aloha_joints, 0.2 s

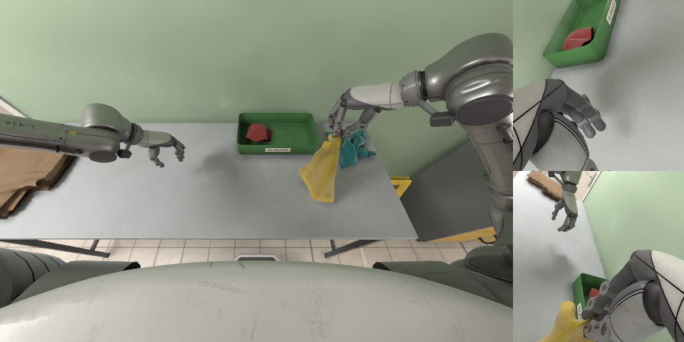R joints 25 61 0 144 90 -81 7, 462 -219 1095, 7 13 -99, 47 87 15, 0, tips 17 39 135, 27 54 136, 7 57 136, -11 51 132. L joints 91 86 -126 129 60 -20 24, 502 322 903, -9 10 -99, -63 76 14, 50, tips 13 -18 134, 25 -84 135, 7 -84 135, -12 -84 132. Torso joints 739. Base. Head 0 57. Camera 124 0 1424, 54 0 -84, 0 -100 0
[1.595, 1.493, -2.204, 2.253, 1.055, -0.341, 0.415, 0.48, 0.013, -0.018, 0.134, 0.025, -0.084, 0.135, 0.007, -0.084, 0.135, -0.012, -0.084, 0.132, 0.441, 1.059, 0.008, 2.516, 1.569, -1.407, 0.122, 0.00, 0.017, 0.039, 0.135, 0.027, 0.054, 0.136, 0.007, 0.057, 0.136, -0.011, 0.051, 0.132, 0.739, 0.000, 0.000, 0.000, 0.001, 0.999]

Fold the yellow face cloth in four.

[1.598, 1.493, -2.206, 2.253, 1.061, -0.341, 0.411, 0.48, 0.013, -0.018, 0.133, 0.024, -0.084, 0.135, 0.007, -0.084, 0.136, -0.012, -0.085, 0.132, 0.477, 1.005, 0.005, 2.519, 1.539, -1.466, 0.165, 0.00, 0.020, 0.062, 0.126, 0.021, 0.041, 0.130, 0.006, 0.049, 0.132, -0.011, 0.051, 0.132, 0.738, 0.000, 0.000, 0.000, 0.002, 0.998]
